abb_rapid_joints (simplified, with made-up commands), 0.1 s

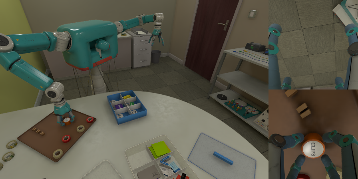R joints 67 100 -109 119 79 -44 12, 280 -493 32, 0 0 -100, 92 39 0, 47, tips 0 -30 123, 30 0 123, 0 30 123, -30 0 123. L joints 36 94 -20 113 101 -99 123, 363 455 276, 0 0 -100, 0 -100 0, 126, tips 0 73 123, 73 0 123, 0 -73 123, -73 0 123. Torso joints 424. Base. Camera 937 -741 645, -47 68 -56, 82 57 0
T_ROB_R: MoveAbsJ [66.8,100.1,-108.9,119.3,79.3,-43.6,12.5], v10, fine, tool0;
T_ROB_R: g_MoveTo 46.8;
T_ROB_R: Set_thumb [0.0,-30.2,123.2];
T_ROB_R: Set_index [30.0,0.0,123.2];
T_ROB_R: Set_middle [0.0,30.0,123.5];
T_ROB_R: Set_ring [-30.1,0.0,123.4];
T_ROB_L: MoveAbsJ [36.1,94.2,-19.5,113.2,101.1,-99.5,122.8], v10, fine, tool0;
T_ROB_L: g_MoveTo 126.1;
T_ROB_L: Set_thumb [0.0,72.7,123.1];
T_ROB_L: Set_index [72.8,0.0,123.1];
T_ROB_L: Set_middle [0.0,-72.7,123.1];
T_ROB_L: Set_ring [-72.8,0.0,123.1];
Set_torso [424.4];
Set_base [0.0,0.0,0.0];

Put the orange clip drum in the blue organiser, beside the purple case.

T_ROB_R: MoveAbsJ [66.5,99.6,-109.2,119.0,78.8,-43.0,12.9], v40, fine, tool0;
T_ROB_R: g_MoveTo 37.8;
T_ROB_R: Set_thumb [0.0,-25.3,123.2];
T_ROB_R: Set_index [25.1,0.0,123.2];
T_ROB_R: Set_middle [0.0,24.2,123.5];
T_ROB_R: Set_ring [-24.2,0.0,123.4];
T_ROB_L: MoveAbsJ [36.1,94.2,-19.5,113.3,101.0,-99.5,122.8], v10, fine, tool0;
